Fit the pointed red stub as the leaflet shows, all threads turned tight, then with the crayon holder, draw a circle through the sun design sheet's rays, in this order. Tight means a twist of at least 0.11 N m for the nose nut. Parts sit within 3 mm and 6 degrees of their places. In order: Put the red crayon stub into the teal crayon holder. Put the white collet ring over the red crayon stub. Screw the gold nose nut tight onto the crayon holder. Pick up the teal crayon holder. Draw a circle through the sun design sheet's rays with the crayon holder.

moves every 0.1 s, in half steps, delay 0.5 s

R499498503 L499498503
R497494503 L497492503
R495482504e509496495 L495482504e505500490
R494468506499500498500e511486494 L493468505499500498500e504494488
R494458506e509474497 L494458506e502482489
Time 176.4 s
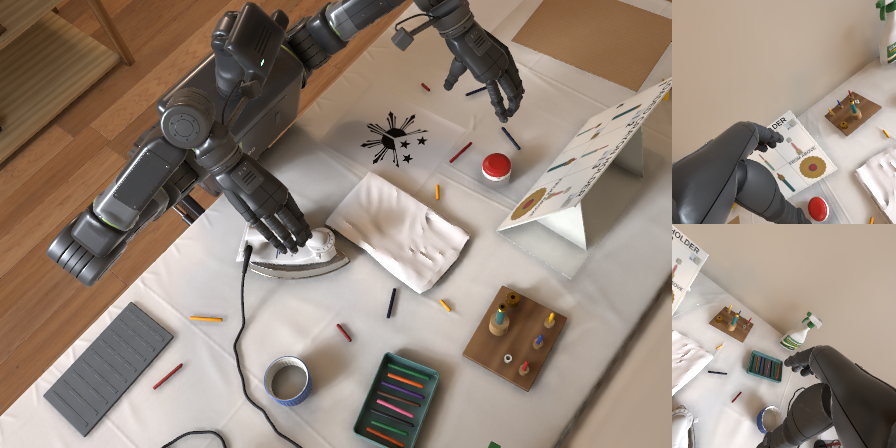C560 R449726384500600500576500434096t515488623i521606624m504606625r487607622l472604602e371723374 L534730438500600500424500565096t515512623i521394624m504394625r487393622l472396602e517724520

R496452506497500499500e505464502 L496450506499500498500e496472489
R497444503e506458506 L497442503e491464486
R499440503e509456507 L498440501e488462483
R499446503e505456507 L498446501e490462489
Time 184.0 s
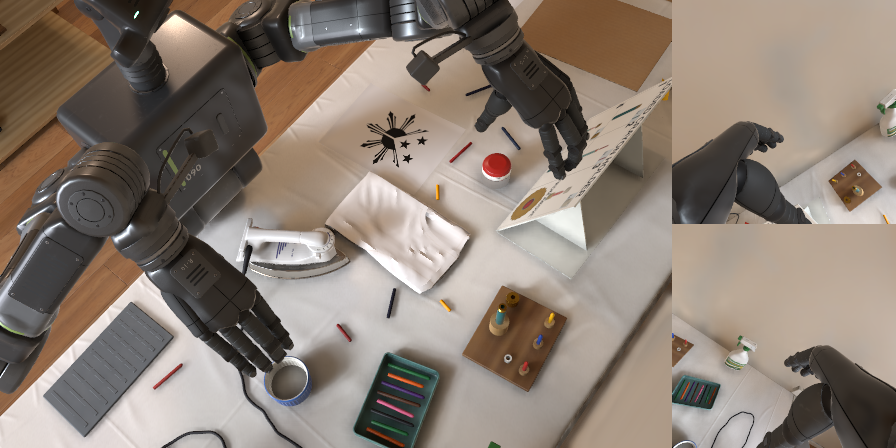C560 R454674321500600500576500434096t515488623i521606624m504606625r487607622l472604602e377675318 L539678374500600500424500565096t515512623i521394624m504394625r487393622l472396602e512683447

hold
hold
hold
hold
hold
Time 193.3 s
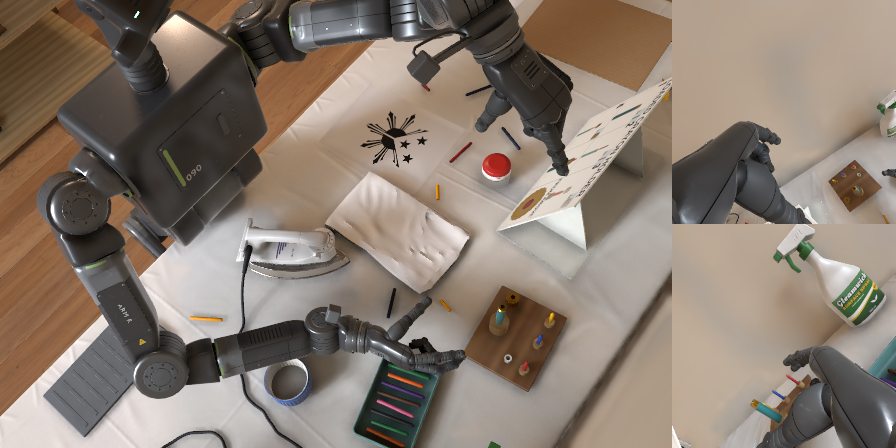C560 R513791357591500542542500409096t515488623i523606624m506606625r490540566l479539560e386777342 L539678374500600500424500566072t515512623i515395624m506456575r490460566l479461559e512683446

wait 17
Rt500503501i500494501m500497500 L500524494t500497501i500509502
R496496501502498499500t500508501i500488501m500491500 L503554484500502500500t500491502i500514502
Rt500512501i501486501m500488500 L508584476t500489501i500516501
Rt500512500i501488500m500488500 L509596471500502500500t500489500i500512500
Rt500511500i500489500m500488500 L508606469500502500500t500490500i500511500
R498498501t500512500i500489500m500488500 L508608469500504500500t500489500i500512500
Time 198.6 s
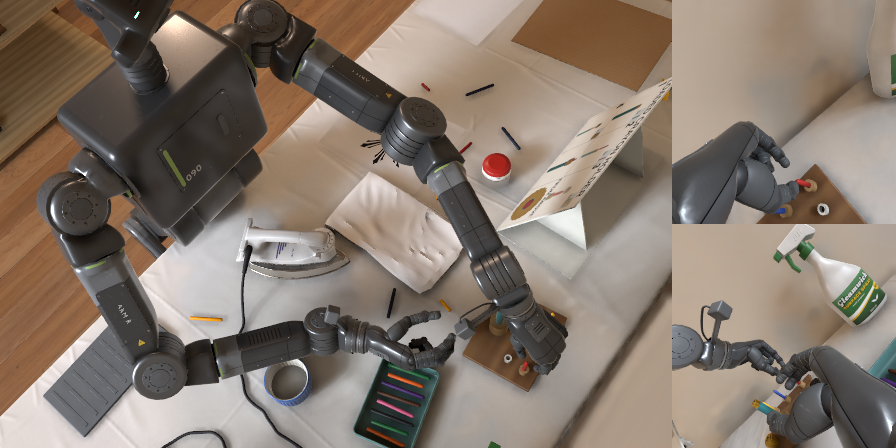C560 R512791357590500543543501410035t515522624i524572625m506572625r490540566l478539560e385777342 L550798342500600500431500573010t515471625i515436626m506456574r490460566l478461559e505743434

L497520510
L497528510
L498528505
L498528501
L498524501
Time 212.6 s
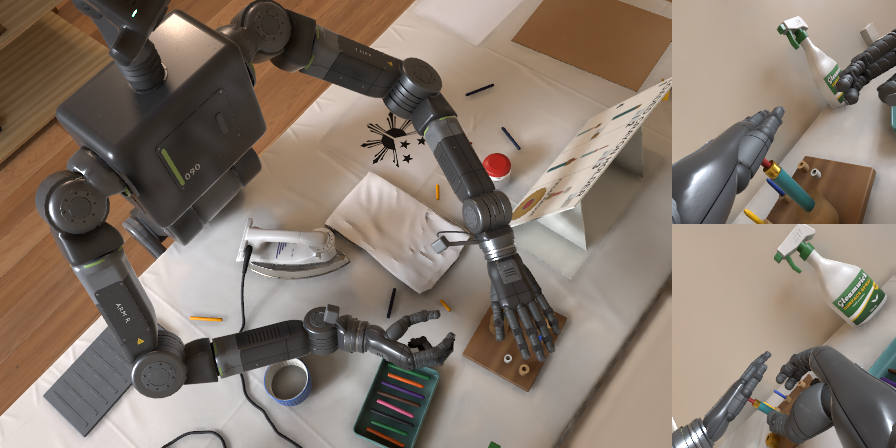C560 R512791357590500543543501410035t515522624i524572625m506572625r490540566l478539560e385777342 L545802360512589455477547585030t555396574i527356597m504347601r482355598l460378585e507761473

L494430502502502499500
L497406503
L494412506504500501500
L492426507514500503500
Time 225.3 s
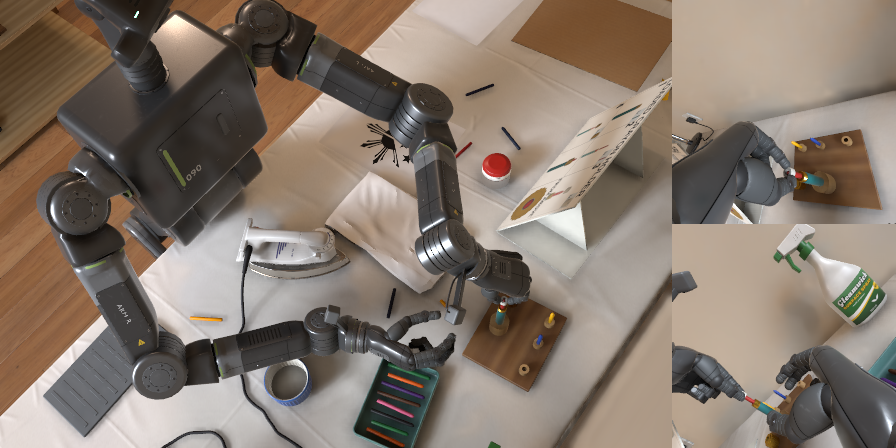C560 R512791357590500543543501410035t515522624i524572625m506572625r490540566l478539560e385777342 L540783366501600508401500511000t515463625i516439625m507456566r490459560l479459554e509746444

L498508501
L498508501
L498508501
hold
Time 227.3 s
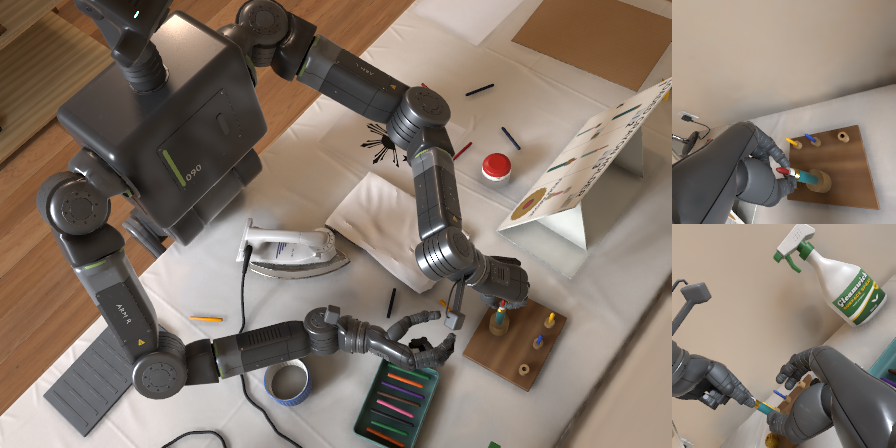C560 R512791357590500543543501410035t515522624i524572625m506572625r490540566l478539560e385777342 L540788366501600508401500511002t515464625i516438625m507456566r490459559l479459553e508748444

Li499497500m500502504l500502503
Lm499499505r500500502l501501503
hold
Lr500500502
L499478503r500500502l500500501
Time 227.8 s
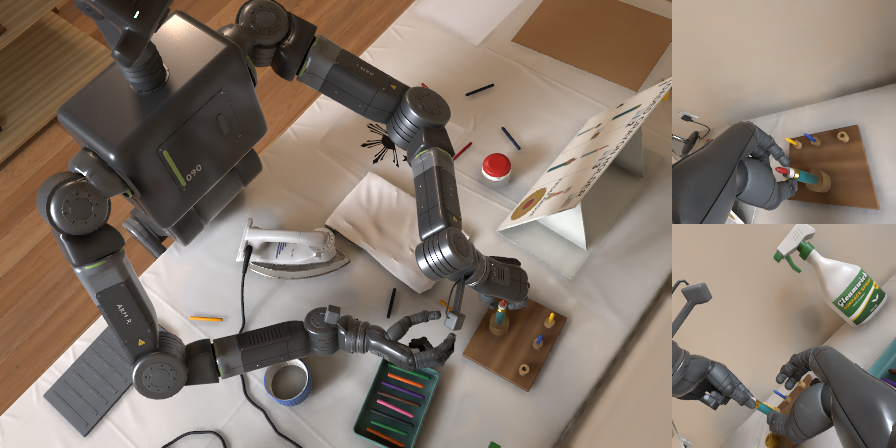C560 R512791357590500543543501410035t515522624i524572625m506572625r490540566l478539560e385777342 L540788366501600508401500511010t515469625i516433625m507456567r490460560l479459554e508748444

L499452503m500500501l500500501
L498438501r499500502l500500501e511470496
L498442501
L498460501r500500501
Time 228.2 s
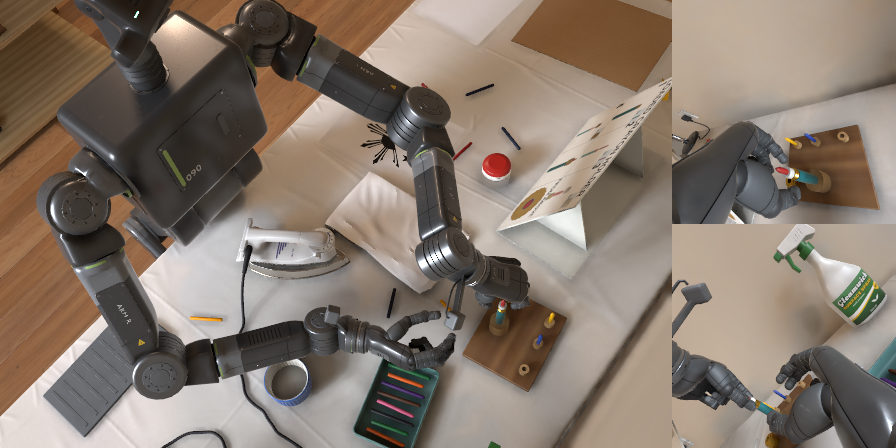C560 R512791357590500543543501410035t515522624i524572625m506572625r490540566l478539560e385777342 L540788366501600508401500511019t515477625i515429625m506457573r491460563l479461558e508748444

hold
hold
hold
Li500500501
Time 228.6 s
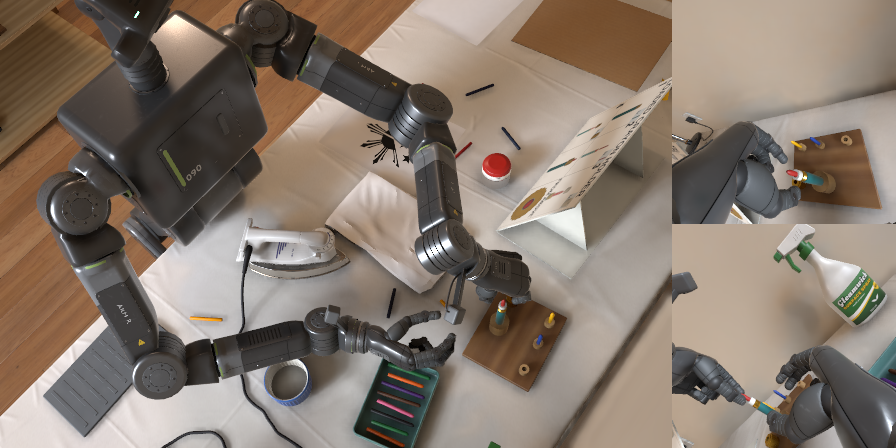C560 R512791357590500543543501410035t515522624i524572625m506572625r490540566l478539560e385777342 L540781366501600507401500511019t515477625i515429625m506457574r490460565l479461559e510745444

Lt500505501i501493502m500499506
Lt500517502i503481502m499495525
Lt500527500i506473500m498471545
Lt501528498i504474497m499450543
Lt501520497i506483497m501451525
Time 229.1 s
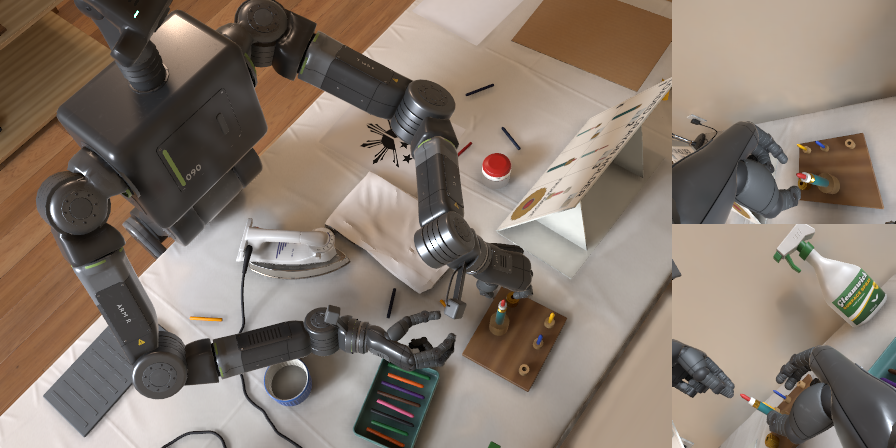C560 R512791357590500543543501410035t515522624i524572625m506572625r490540566l478539560e385777342 L540777366501600508401500511019t515477625i515429625m506457574r490460566l479461559e510743443

Lm502468506
Lm502481500
hold
Lm500494500
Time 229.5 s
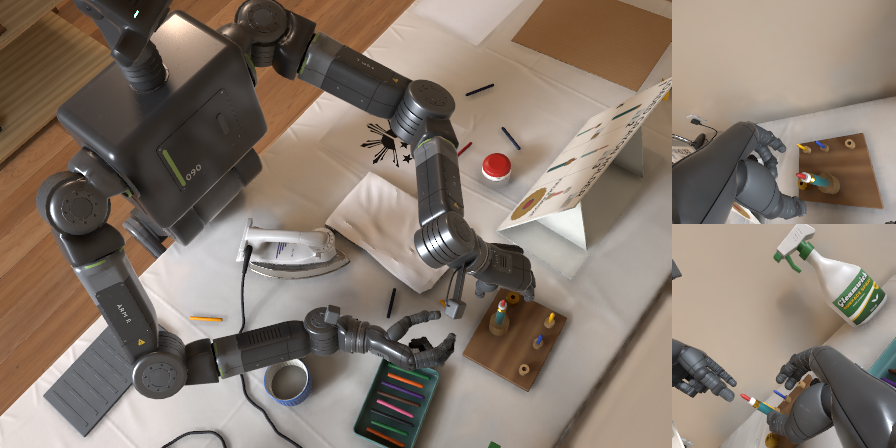C560 R512791357590500543543501410035t515522624i524572625m506572625r490540566l478539560e385777342 L540777366501600508401500511059t515497626i519406627m504443611r490460566l479461559e510743443

Lt499495501i500503501m500501500
L509492512497504499500t499489502i500511502m500508500
L521488529496508499500t499484501i500516501m500511500
L532490546494510500500t500487500i500513500m500511500
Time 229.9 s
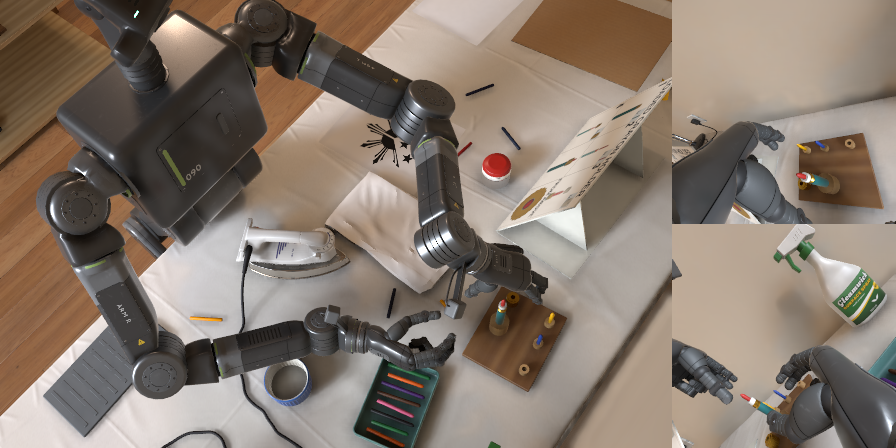C560 R512791357590500543543501410035t515522624i524572625m506572625r490540566l478539560e385777342 L540777366501600508401500511096t516512623i523394624m506397626r490460566l479461559e510743443

L538498557492512501500t500490500i500510500m500512500
L536502551492512501500t500490500i500511500m500512500
L527504539492508503500t500487500i500512500m500512500
L514520520t500488500i500511500m500512500
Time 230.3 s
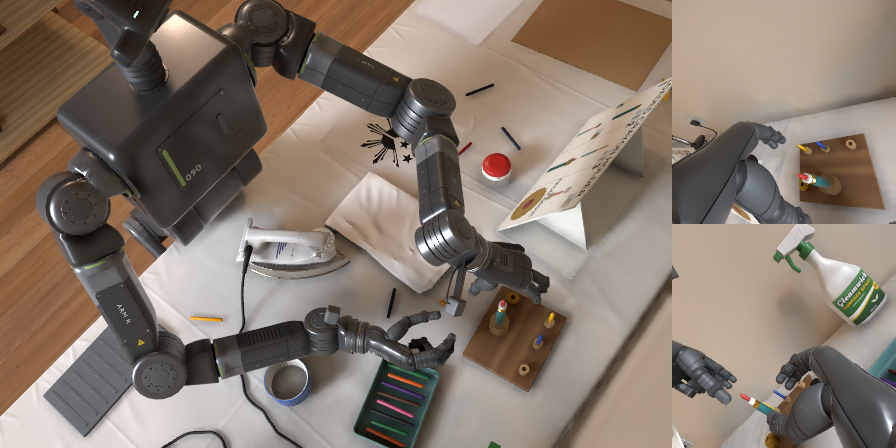C560 R512791357590500543543501410035t515522624i524572625m506572625r490540566l478539560e385777342 L541776367501600507401500513090t515505625i523401626m506399625r490460566l479461559e511743444

L503542509498502501500t500490500i500510500m500512500
L499568503t500498500i500505500m500507500e491522512
L498586501t500498500i500504500m500506500e488528509
L498590501m500501500
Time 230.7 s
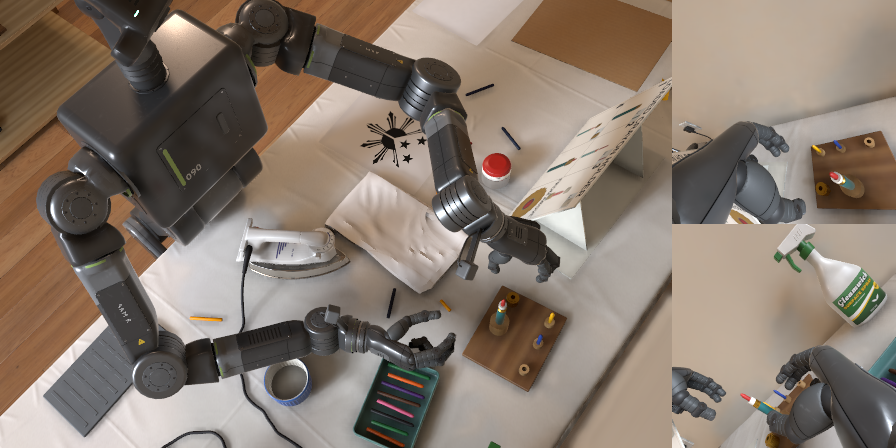C560 R512791357590500543543501410035t515522624i524572625m506572625r490540566l478539560e385777342 L548776377501600501402501520059t515490625i523417626m506414626r490460566l479461559e514744458

L498590501t500494499i500504499m500503499r500500498l500499499
L498570501t500497500i500501500m500501500r499500500l500499500
L497552499t500499500i500499500r500500501l500500501
L497528499i500499500
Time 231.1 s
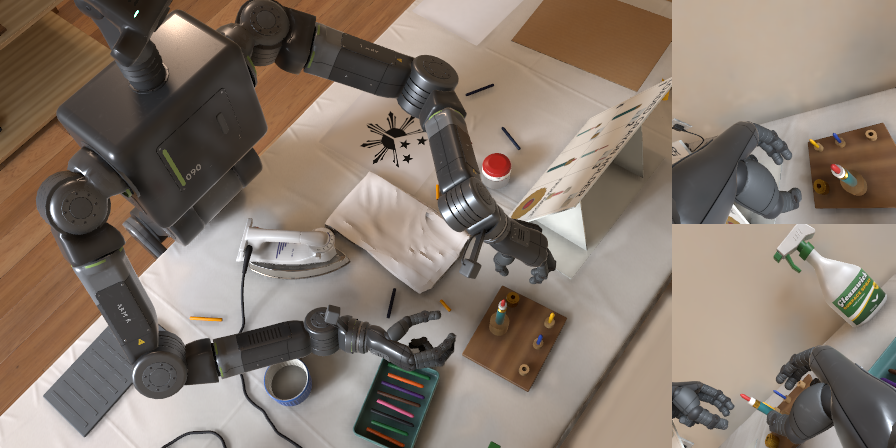C560 R512791357590500543543501410035t515522624i524572625m506572625r490540566l478539560e385777342 L549786379500600500402500522038t515480625i523428626m506427626r490460566l479461559e514748462

hold
hold
hold
hold
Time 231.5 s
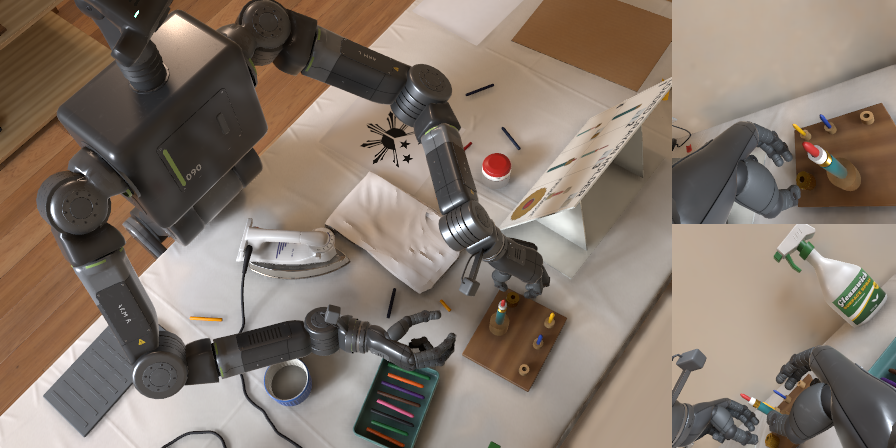C560 R512791357590500543543501410035t515522624i524572625m506572625r490540566l478539560e385777342 L550803379500600500402500522031t515476624i523431625m506429625r490460565l479461559e510754463

L498498501
hold
hold
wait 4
L497496499
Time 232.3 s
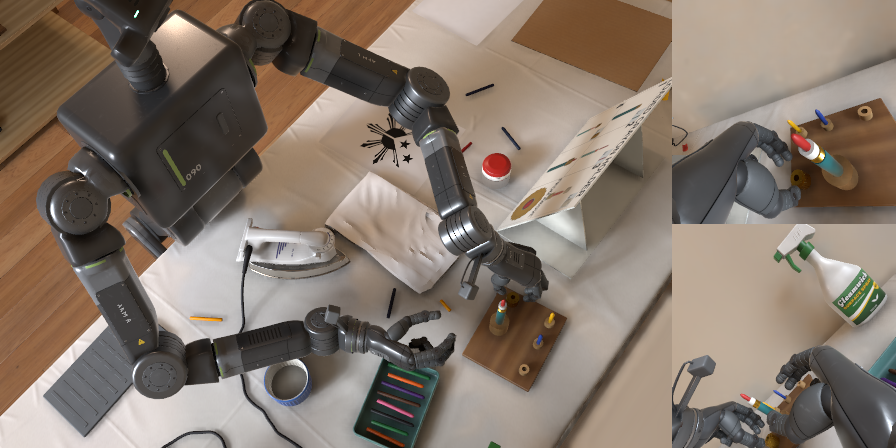C560 R512791357590500543543501410035t515522624i524572625m506572625r490540566l478539560e385777342 L550806379500600500402500522033t515477624i523430625m506429626r490460566l479461560e509756463

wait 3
L497510503
L497526503
L497534503
L498530501
L497518499
hold
hold
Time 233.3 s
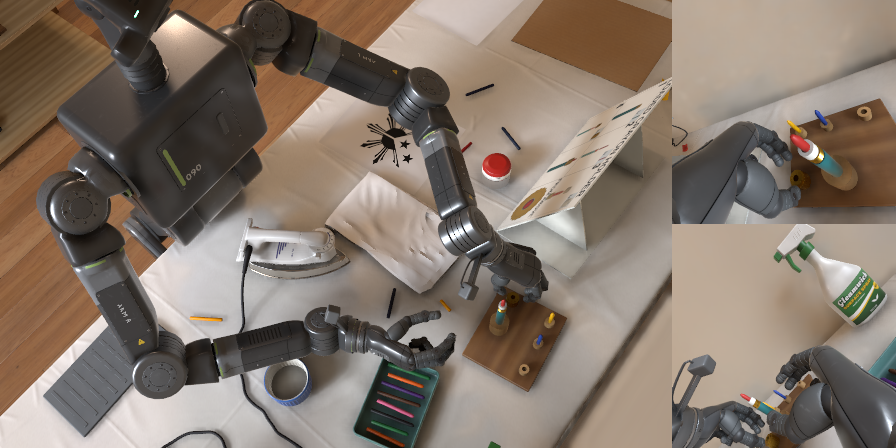C560 R512791357590500543543501410035t515522624i524572625m506572625r490540566l478539560e385777342 L549806379500600500402500522033t515477624i523430625m506429626r490460566l479461560e509756463

hold
Lt500494500i500504500m500506500
hold
Li500504500m500506500
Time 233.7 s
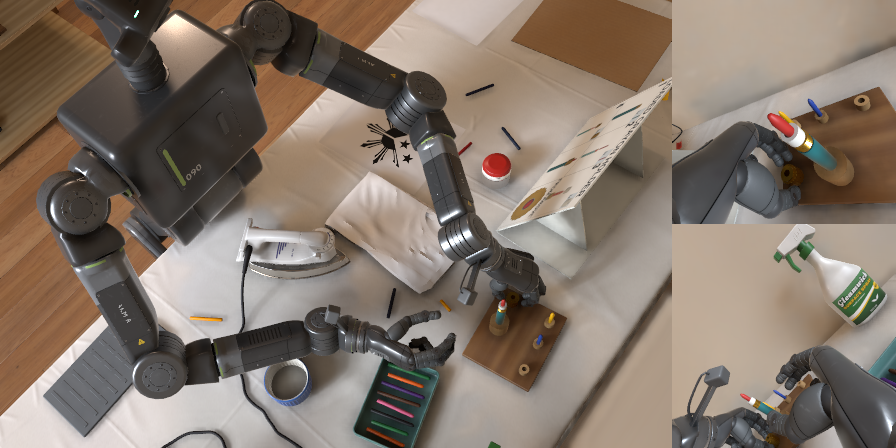C560 R512791357590500543543501410035t515522624i524572625m506572625r490540566l478539560e385777342 L549813379500600500402500522033t515477624i523430625m506429626r490460566l479461560e508758462

Lt500495500i500504500m500506500
Lt500495500i500504500m500506500
Lt500498500i500504501m500506500
Li501500500m500502499
Lt500494498i500501499m500503498r500500499l500500499
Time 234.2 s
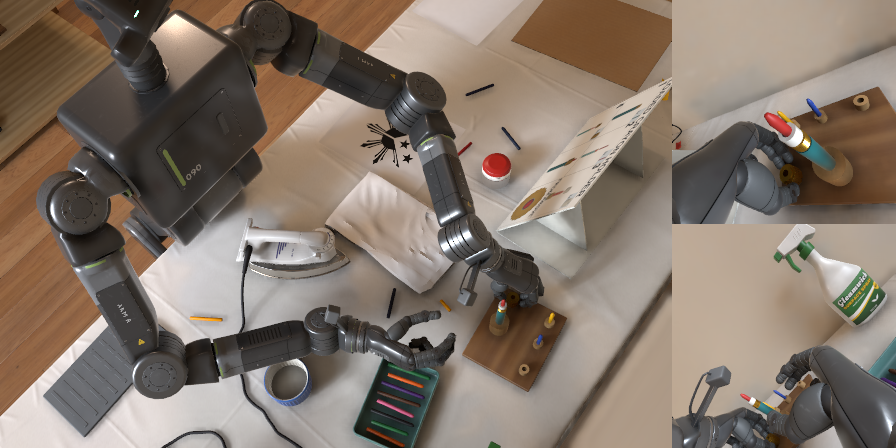C560 R512791357590500543543501410035t515522624i524572625m506572625r490540566l478539560e385777342 L549813379500600500402500522024t515472625i523434625m506434626r490460566l479461560e508758462

Lt501490497i499502498r500500497l501500497
Li499503499m500503498
Li499504499m500504498r500500497l501500497
Lm500505498r500500497l500500497
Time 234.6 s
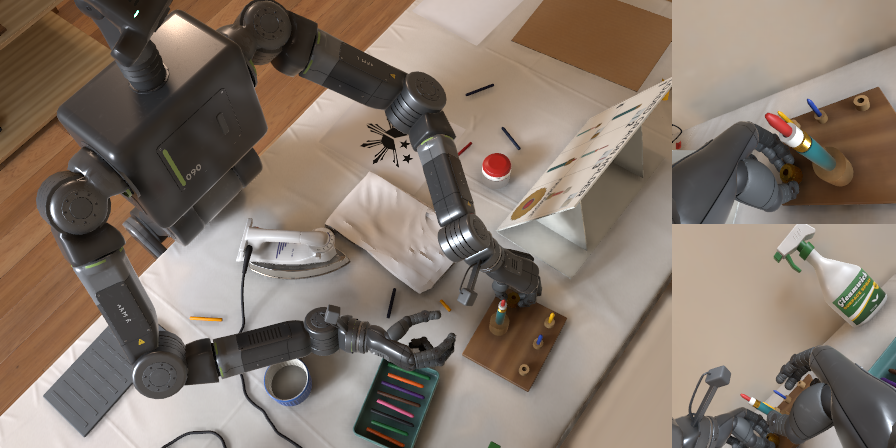C560 R512791357590500543543501410035t515522624i524572625m506572625r490540566l478539560e385777342 L549812379500600500402500522018t515471625i524437626m506439627r490460566l479461560e508758462

hold
Lr500500497l500500498
hold
Lr500499498l500499498
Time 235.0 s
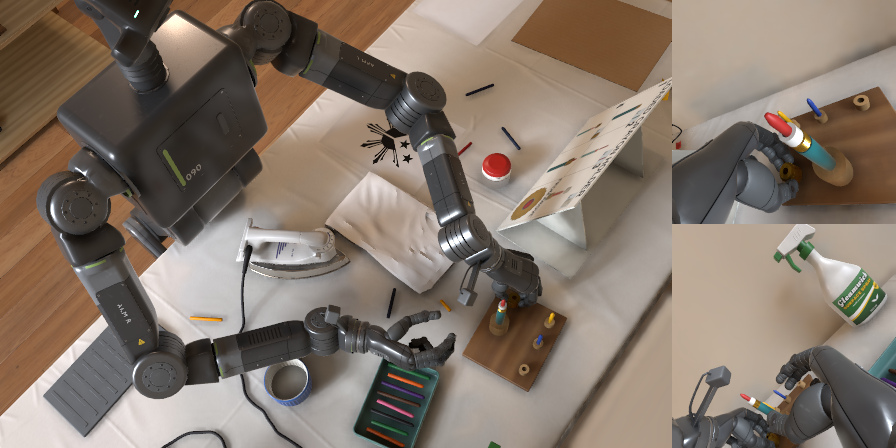C560 R512791357590500543543501410035t515522624i524572625m506572625r490540566l478539560e385777342 L549813379500600500402500522017t515469624i524436625m506438625r490460564l479461557e508758462

hold
L498494501
L498476501m500504499r499499498l500499499
L498452501500498500500e514480503
L500424500e520468503
L498402501
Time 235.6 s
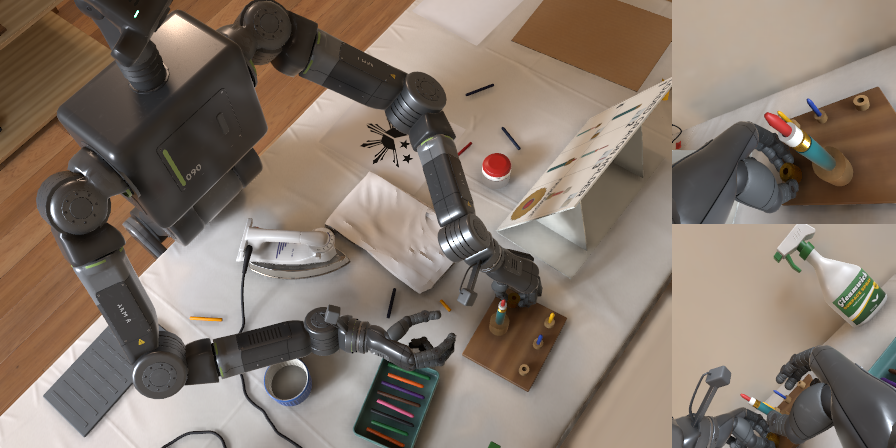C560 R512791357590500543543501410035t515522624i524572625m506572625r490540566l478539560e385777342 L549813379500600500402500522017t515469624i524436625m507439625r491459559l479461553e508758462

L498388501
R501500502 L498386501
R517508505 L497388497
R534518507 L493398492501492502500
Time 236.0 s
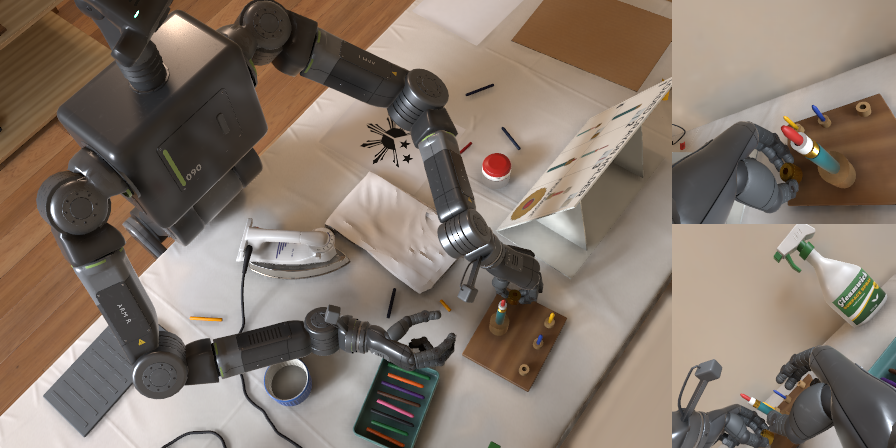C560 R512791357590500543543501410035t515522624i524572625m506572625r490540566l478539560e385777342 L549807379500600500402500521017t515469624i524436625m507438626r490458557l478459552e509757463

R545526507 L488430485501462502500e501468444
R545528507 L484466478500432500500
R548528508 L476488468502412499500
R546526509498502501500 L472496465502406499500
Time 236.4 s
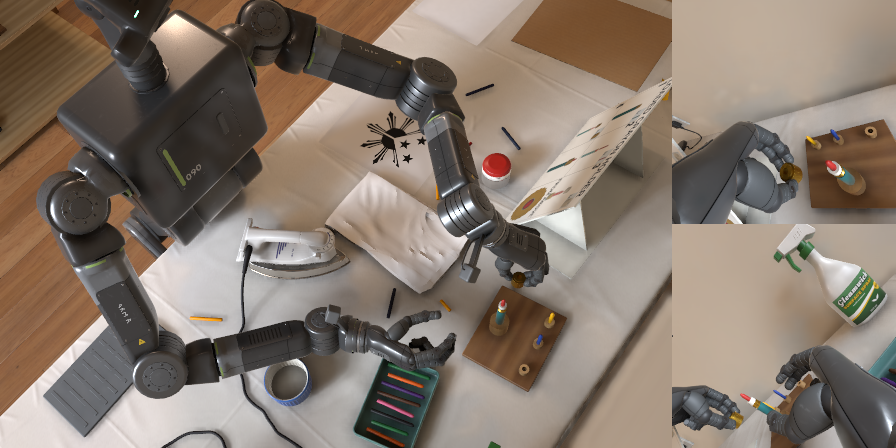C560 R513791357590500543543501410035t515522624i524572625m506572625r490540566l478539560e385777342 L549785379500600500402500521017t515469624i524436625m507438626r490458557l478459552e513749463

R539518509 L471500466502412499500e465450392
R531510510 L474502469502418499500e475416409
R529502511 L483498476501428497500e475410420
R528502513 L485498482499438498500e463436426
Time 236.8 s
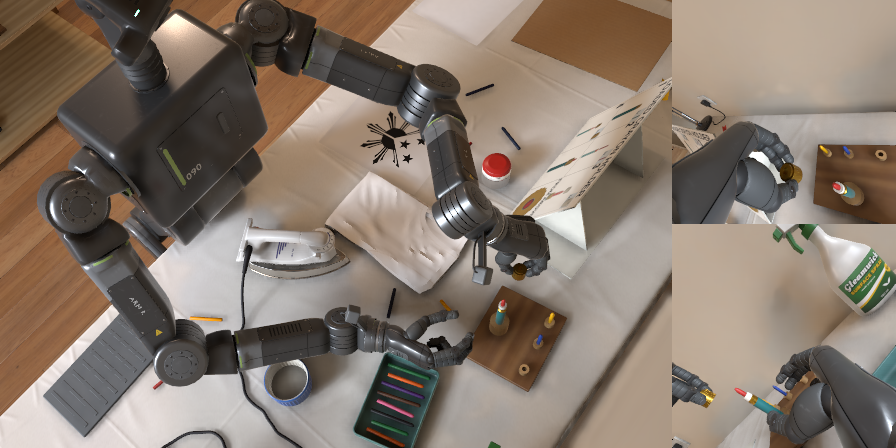C560 R522797359590500543543500410035t515522624i524572625m506572625r490540566l478539560e394778347 L547774376500600499401500490017t515469624i524436625m507438626r490458557l478459552e513743453

R529498515 L487502488500454500500e460464442
R529498515 L490512491500474500500e467486461
R529498515e540482517 L494514496500488500500e479496478
R528496513e542476515
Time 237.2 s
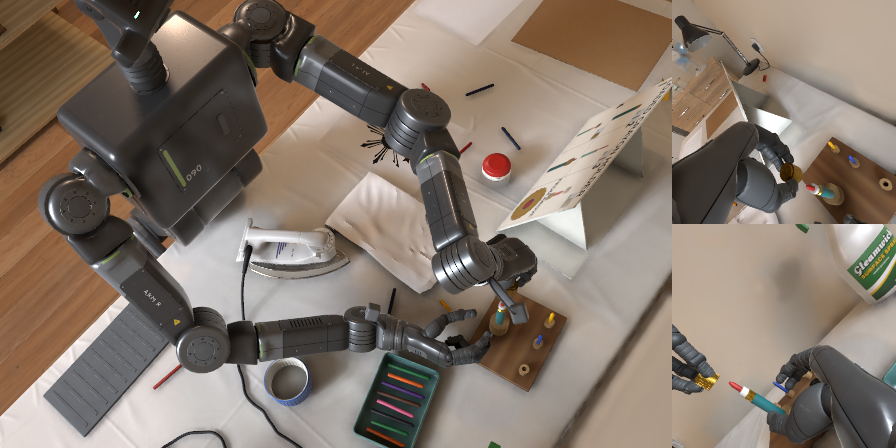C560 R530800361591500542542500409035t515522624i524572625m506572625r490540566l478539560e404776353 L543774369500600500423500436017t515469624i524436625m507438626r490458557l478459552e507735431

R521496510e531480510
R508498505 Lt500493499i499505499r500499500
hold
hold
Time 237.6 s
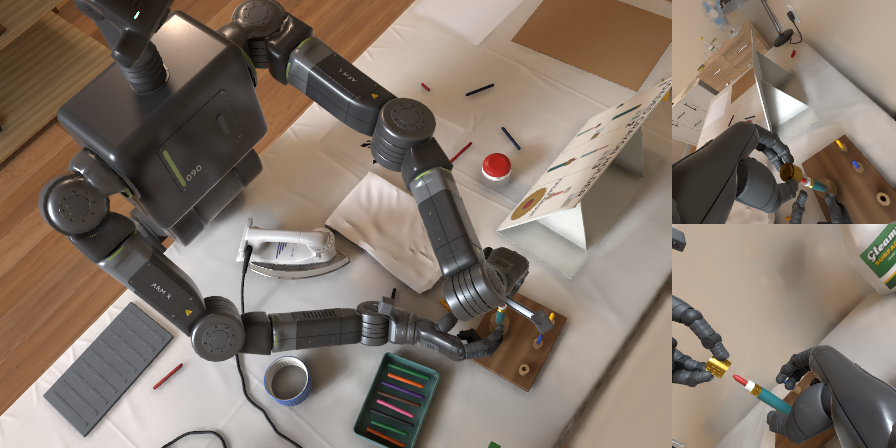C560 R536801364591500542542500409035t515522624i524572625m506572625r490540566l478539560e411774357 L541776366500600500444500417017t515469624i524436625m507438626r490458557l478459552e501726420

hold
hold
L496502501
L494508502
